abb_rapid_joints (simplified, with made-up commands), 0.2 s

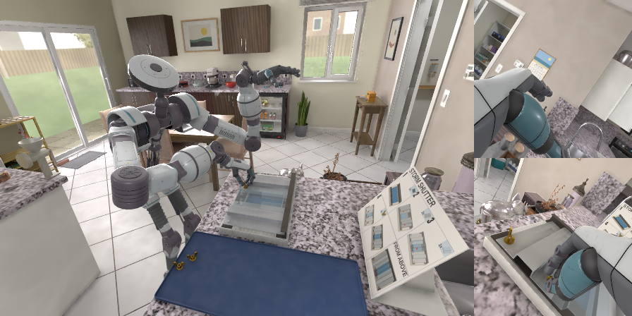R joints 107 36 -98 130 37 -63 71, 563 87 68, 11 10 -99, 79 60 15, 6, tips 21 45 153, 34 70 155, 9 72 155. L joints 72 33 8 135 17 -95 83, 653 373 563, 90 -35 -24, -42 -85 -33, 119, tips 21 14 152, 30 -130 154, 6 -130 154. Torso joints 481. Base. Camera 1141 -798 731, -52 74 -44, 83 55 -5
T_ROB_R: MoveAbsJ [107.4,35.5,-98.2,130.1,36.8,-63.1,71.0], v10, fine, tool0;
T_ROB_R: g_MoveTo 6.3;
T_ROB_R: Set_thumb [21.1,44.6,153.2];
T_ROB_R: Set_index [33.5,70.5,154.9];
T_ROB_R: Set_middle [9.2,72.3,154.9];
T_ROB_L: MoveAbsJ [72.0,33.2,8.0,134.7,17.3,-95.2,82.9], v10, fine, tool0;
T_ROB_L: g_MoveTo 119.0;
T_ROB_L: Set_thumb [21.4,13.5,151.9];
T_ROB_L: Set_index [29.9,-129.6,153.6];
T_ROB_L: Set_middle [5.8,-130.1,154.5];
Set_torso [480.5];
Set_base [0.0,0.0,0.0];

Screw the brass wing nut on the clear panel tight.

T_ROB_R: MoveAbsJ [104.4,27.9,-96.0,130.5,31.8,-87.8,92.1], v200, fine, tool0;
T_ROB_R: g_MoveTo 4.8;
T_ROB_R: Set_thumb [20.6,45.2,153.2];
T_ROB_R: Set_index [33.5,70.4,154.9];
T_ROB_R: Set_middle [9.0,70.3,154.3];
T_ROB_L: MoveAbsJ [72.1,33.2,8.0,134.7,17.3,-95.2,82.9], v10, fine, tool0;
